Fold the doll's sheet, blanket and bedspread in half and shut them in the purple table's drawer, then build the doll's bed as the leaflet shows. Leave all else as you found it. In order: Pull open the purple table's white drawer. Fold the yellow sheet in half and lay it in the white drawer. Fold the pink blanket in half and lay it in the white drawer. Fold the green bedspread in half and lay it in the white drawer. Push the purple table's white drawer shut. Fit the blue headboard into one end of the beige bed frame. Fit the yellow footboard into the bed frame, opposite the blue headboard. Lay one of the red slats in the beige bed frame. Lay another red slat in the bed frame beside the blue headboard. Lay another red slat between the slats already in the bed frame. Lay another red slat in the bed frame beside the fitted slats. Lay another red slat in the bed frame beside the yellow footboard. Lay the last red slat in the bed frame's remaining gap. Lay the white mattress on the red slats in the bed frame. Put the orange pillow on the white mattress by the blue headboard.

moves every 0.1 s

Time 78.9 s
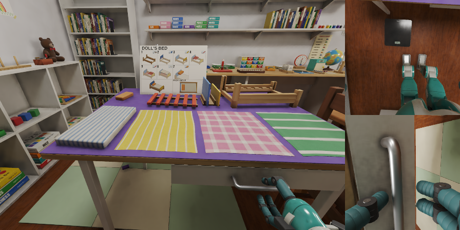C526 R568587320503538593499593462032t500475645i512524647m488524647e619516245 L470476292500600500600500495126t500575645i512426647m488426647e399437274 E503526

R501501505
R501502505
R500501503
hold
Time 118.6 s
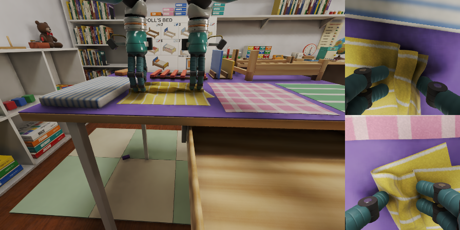C526 R522525371500600499496500400031t500476646i512524647m488523647e560465308 L479526364500600500504500600031t500524645i512477646m488477646e427466311 E503526

R500495500 L500495500
R500489499 L500489499
R500482498501500500500 L500483498
R500480497 L500480497
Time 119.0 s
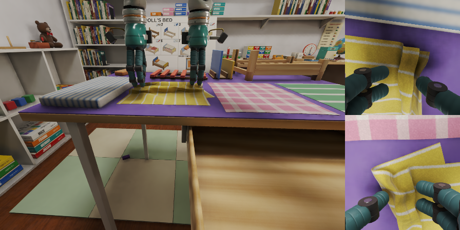C526 R522520371501600500496500400031t500476646i512524647m488523647e562463308 L479521364500600500504500600031t500524645i512477646m488477646e427464311 E503526

R500484497 L500484496
R499492495 L500492495
R499497492 L498498494500499500500
R499500489500500501500 L498499493
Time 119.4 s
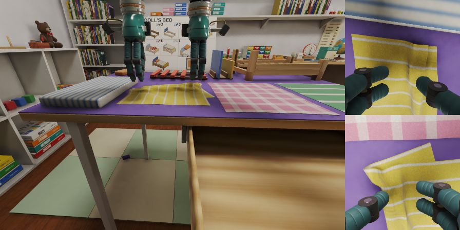C526 R521516368500600501496501400031t500476646i512524647m488523647e565461308 L479517362500600500504500600031t500524645i512477646m488477646e425462310 E503526

R500501485 L497501491
R500501482 L497501489
R499502479499500500500e518499498 L495501487
R498503476e518499497 L495502485
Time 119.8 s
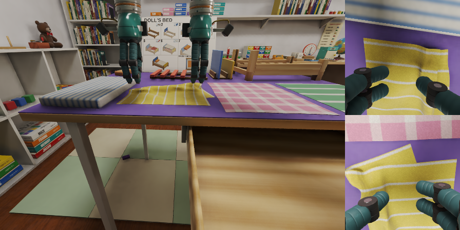C526 R521517360500600500496500400031t500476646i512524647m488523647e573462308 L477518357500600500504500600031t500524645i512477646m488477646e421462309 E503526

R498504473e519501497 L494503484499500500500
R499505473 L494503484
R500505477499500500500 L495503486
R499502484 L497501491
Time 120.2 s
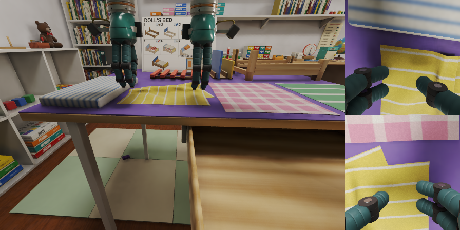C526 R521519349500600500496500400031t500476646i512524647m488523647e581462306 L475519350500600500504500600030t500524645i512477646m488477646e415462307 E503526

R499502491 L498502495
R500501498499500500500
hold
hold
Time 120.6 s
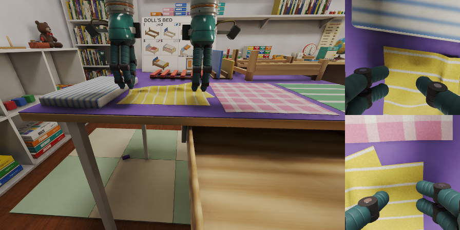C526 R521519348500600499496499400031t500476646i512524647m488523647e582463306 L475519350500600499504501600030t500524645i512477646m488477646e414462306 E503526

hold
R500502500 L500502500
R500504500 L500504500
R500505500 L501506500
R500505500 L501506501
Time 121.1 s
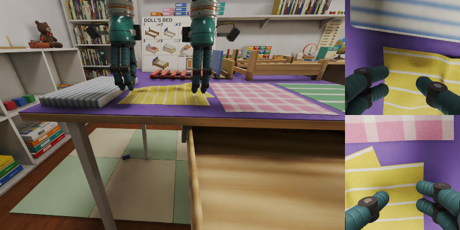C526 R521521348500600499496499400031t500476646i512524647m488523647e582463306 L475521350500600499504501600030t500524645i512477646m488477646e414463306 E503526

R500505500 L500506501
R500505500 L500506500
R500505499 L500506500
R500505499 L501506500499501500500
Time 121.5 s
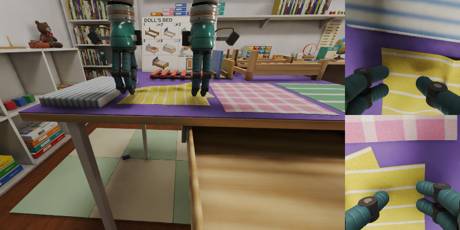C526 R521523348500600499496499400031t500476646i512524647m488523647e582465306 L475523350500600499504501600030t500524645i512477646m488477646e414465306 E503526

R500505500 L500506500
R499506500499500501500 L500506500500500500500
R499506500 L500506500
R500505500500500500500 L500506500
